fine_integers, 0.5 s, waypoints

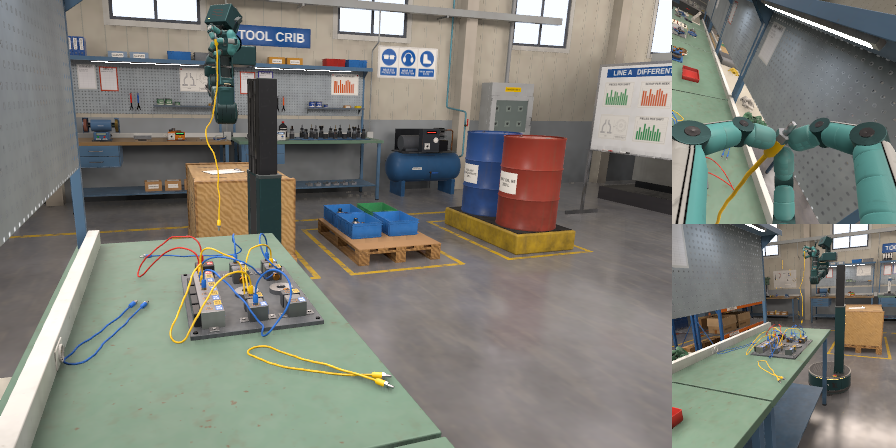R 200 500 1599, 60 80 -3, 80 -60 0, 11, tips 0 -17 135, 11 7 135, -10 6 135. Base. Camera 576 2410 1414, -40 -88 -24, -91 41 2
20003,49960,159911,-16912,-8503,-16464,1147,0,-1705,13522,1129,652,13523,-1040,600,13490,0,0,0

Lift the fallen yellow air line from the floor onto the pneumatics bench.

10129,62309,154562,-17407,-9492,-15251,0,0,-556,12796,530,-248,12924,-940,-200,13190,1,0,0
